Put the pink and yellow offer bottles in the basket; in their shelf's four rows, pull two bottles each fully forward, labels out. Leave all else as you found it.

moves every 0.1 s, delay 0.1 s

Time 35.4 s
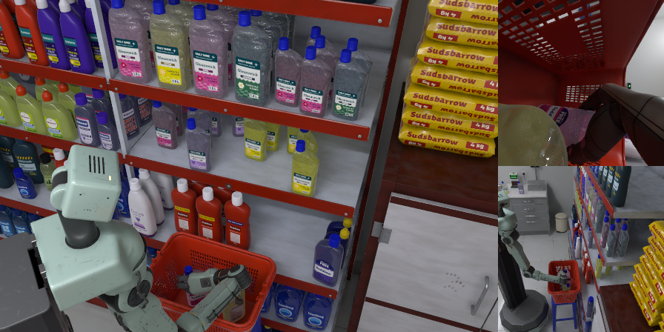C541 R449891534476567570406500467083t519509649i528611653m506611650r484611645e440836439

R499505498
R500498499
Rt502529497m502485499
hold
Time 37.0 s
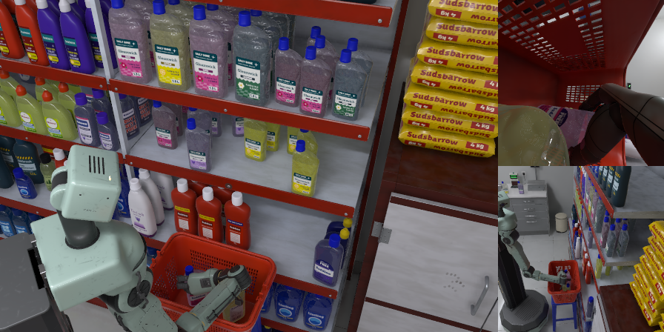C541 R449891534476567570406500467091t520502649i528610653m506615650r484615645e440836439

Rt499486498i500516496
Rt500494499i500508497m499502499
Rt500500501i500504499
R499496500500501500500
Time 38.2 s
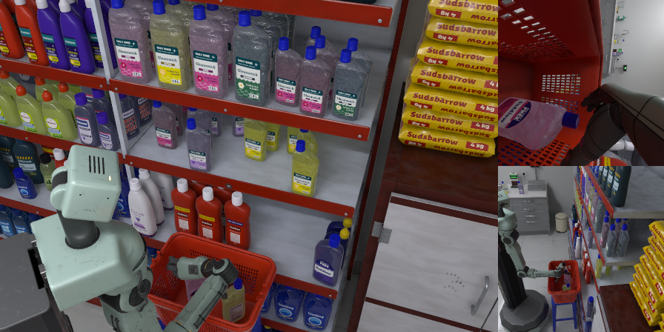C541 R443868537493561579400500491109t519493649i528622650m505620649r484620645e431838429

R489449511507515500500t500510500i500490500m500489500r500490500
R491449512507515500500t500510500i500490500m500489500r500489500
R492450513507515500500t500511500i500490500m500489500r500489500
R494450514507516499500t500512500i500489500m500489500r500489500
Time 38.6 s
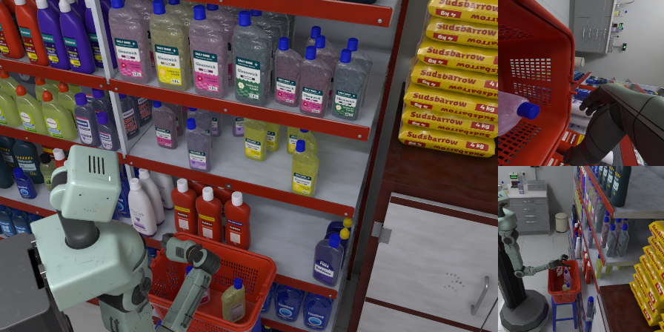C541 R440845542512554583401500514083t519505649i528608650m505607650r484608645e426839422

R494450515507516498500t500512500i500489500m500489500r500489500
R494450515507515498500t500510500i500489500m500490500r500490500
R493450514507515498500t500503500i500495500m500495500r500495500
R493450514507515498500t500502500i500496500m500497500r500497500
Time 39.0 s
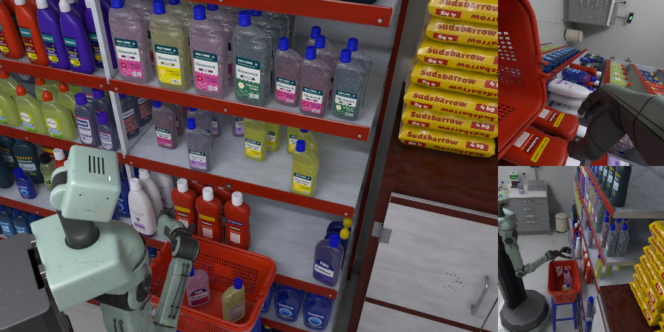C541 R438822549534546582407501538056t519519649i527594650m505594650r484594645e426839424

R493450514506515497500t501500500
R493450514505515497500t501510499i500493499m500497500
R493449513505516497500t500501500i500499500m500499500r500499500
R493449513505516497500
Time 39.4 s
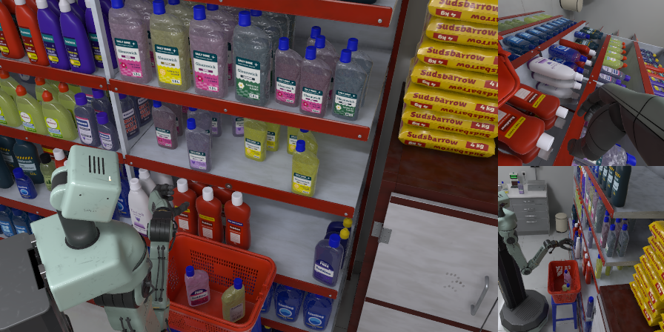C541 R436799555555537575419500559048t520523648i527590650m505591650r484593645e426838437

R493450513505515496500
R493450512504515496500
R493449512503516496500
R493449512503516495500
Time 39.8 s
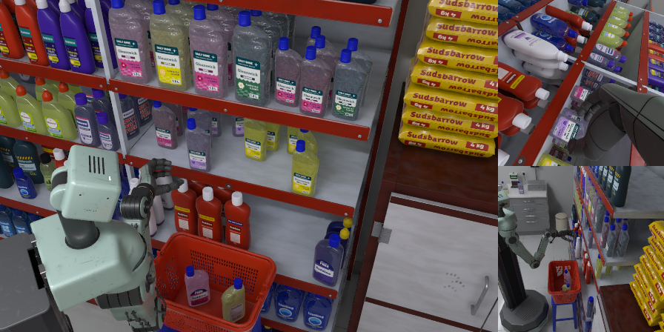C541 R433776560573529562435500576052t520520649i528591650m505591650r484592645e420831459

R493449511503515495500
R494449510503515495500
R495450510503515494500
R495455510503514495500
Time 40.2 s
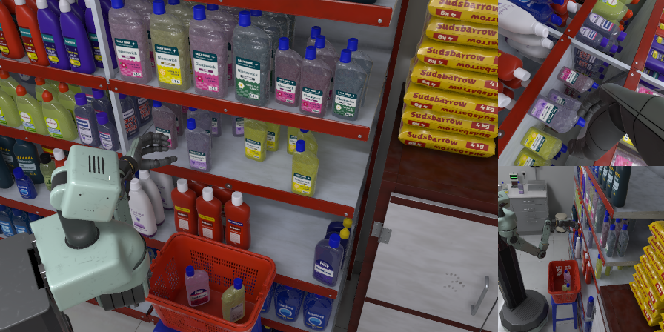C541 R431753564588521543456500590052t520520649i528591650m505591650r484592645e407817480

R496466507502510496500
R498478504501506497500
R500490501
R500497500
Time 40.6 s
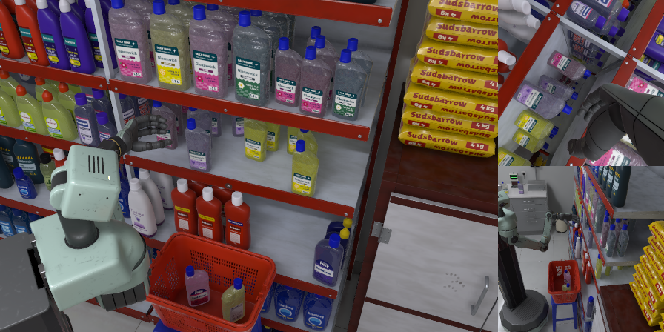C541 R430739566594516531469500595052t520520649i527591650m505591650r484592645e398805490

R500500500
hold
hold
hold
R501501500
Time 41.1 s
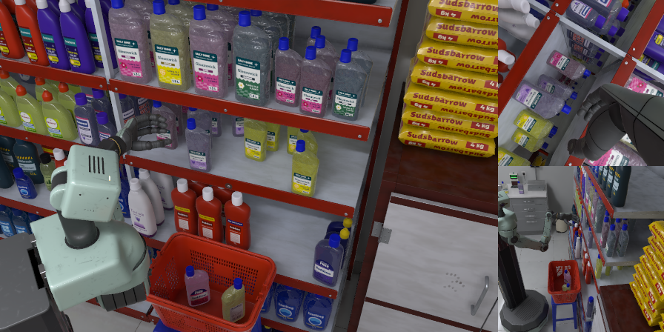C541 R430739566594516531468500595052t520520649i527591650m505591650r484592645e398805490

hold
hold
hold
R505503506500494499500
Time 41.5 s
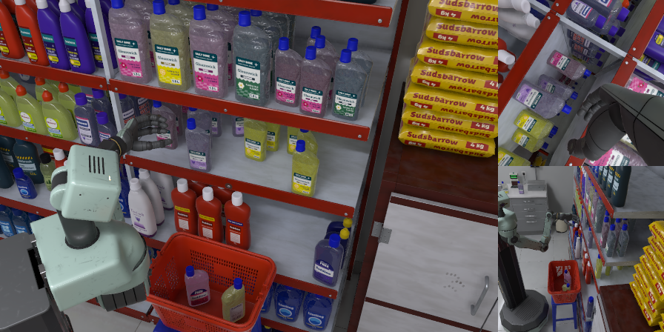C541 R430740567594516532468500595052t520520649i527591650m505591650r484592645e398805490

R510507513501488499500
R515509518501484498500
R516510521501481497500
R516510521502480497500
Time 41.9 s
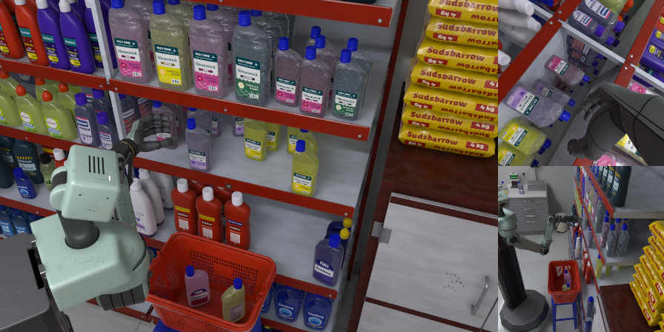C541 R434742574586513549451500587052t520520649i527592650m505591650r484592645e406809489

R515509521502480497500
R515508520502481498500
R513506516502485499500
R510505512501489499500
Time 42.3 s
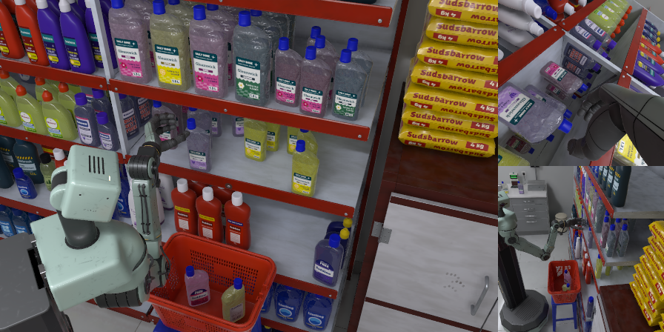C541 R440746583570509571428500570052t520520649i527592650m505591650r484592645e421814486

R504502506501494499500
hold
R500500500
hold
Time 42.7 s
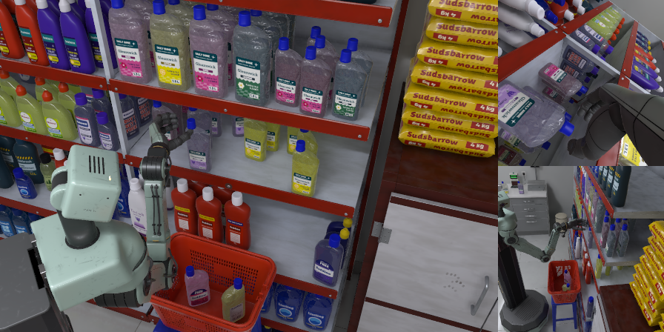C541 R441747586564507577423500564052t520520649i527592650m505591650r484592645e427815485

R502501501500498500500
R505504505501493499500
R509508509501489499500
R513510513501486499500
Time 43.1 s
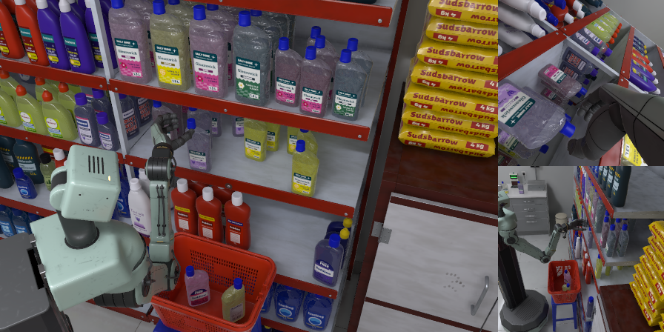C541 R442748588559506581419500559052t520520649i527592650m505591650r484592645e429815485

R515508516502485499500t500502500i500497500m500498500r500497500
R514505518502489500500t500505500i500495500m500495500r500495500
R510503516501494500500i500495500r500495500
R504501509t500504500m500496500
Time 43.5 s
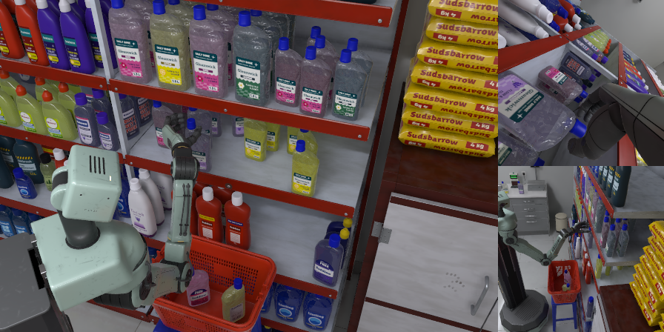C541 R448751595543504590410500543046t520523649i527588650m505588650r484589645e439815483

R501500502500499500500t500505499i500497499m500499500r500498500
Rt500499500i500499500
Rt500502500i500497500m500497500r500497500
Rt500504500i500495500m500494500r500494500
